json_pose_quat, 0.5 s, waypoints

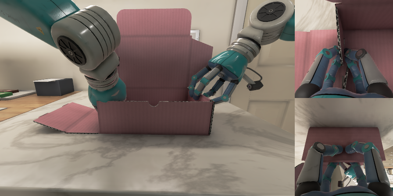R 492 -93 62, -5 60 -80, -75 51 43, 18, tips 0 -12 118, 13 0 117, 0 20 122, -19 0 122. L 493 136 19, 64 11 -76, 60 -69 40, 0, tips 0 6 123, 9 0 123, 0 -7 123, -8 0 122. Base. Head 6 15. Camera 169 9 145, 96 10 -26, 10 -99 0
{"right": {"position": [0.492, -0.093, 0.062], "rotation": [0.111, -0.396, 0.861, 0.299], "gripper": 0.018, "thumb": [0.000, -0.012, 0.118], "index": [0.013, 0.000, 0.117], "middle": [0.000, 0.020, 0.122], "ring": [-0.019, 0.000, 0.122]}, "left": {"position": [0.493, 0.136, 0.019], "rotation": [0.083, 0.858, 0.382, 0.333], "gripper": 0.000, "thumb": [0.000, 0.006, 0.123], "index": [0.009, 0.000, 0.123], "middle": [0.000, -0.007, 0.123], "ring": [-0.008, 0.000, 0.122]}, "base": [0.000, 0.000, 0.000], "head": [0.103, 0.261]}

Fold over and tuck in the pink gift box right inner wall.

{"right": {"position": [0.491, -0.090, 0.047], "rotation": [0.055, -0.413, 0.895, 0.159], "gripper": 0.000, "thumb": [0.000, -0.012, 0.119], "index": [0.007, 0.000, 0.117], "middle": [0.000, 0.007, 0.116], "ring": [-0.006, 0.000, 0.116]}, "left": {"position": [0.492, 0.136, 0.010], "rotation": [0.084, 0.858, 0.376, 0.340], "thumb": [0.000, -0.017, 0.106], "index": [-0.024, 0.002, 0.096], "middle": [0.002, 0.025, 0.095], "ring": [0.023, 0.000, 0.096]}}
